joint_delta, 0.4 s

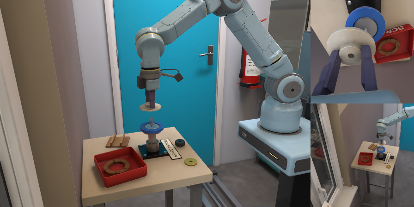R joints 12 33 23 90 -34 71 -8, 600 33 175, 0 0 -100, -7 100 0, 32. Torso joints 512. Camera 774 805 442, -22 -92 -32, -97 25 -4

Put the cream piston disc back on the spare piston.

R475514498497500487529490
